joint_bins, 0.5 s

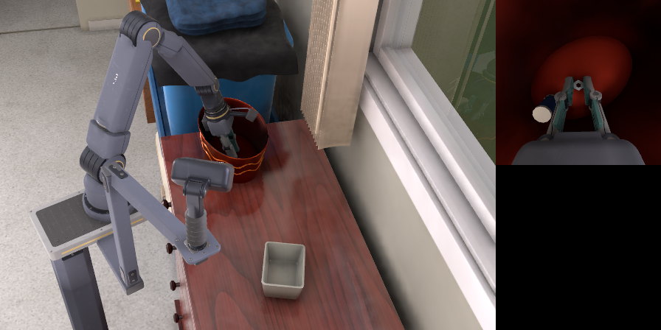R joints -15 22 -2 125 -33 25 -95, 484 28 24, 23 -21 -95, -68 -74 0, 17. Camera -183 -1033 1203, 40 59 -70, 84 -54 3

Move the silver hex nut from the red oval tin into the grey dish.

134 111 138 125 140 147 114 0
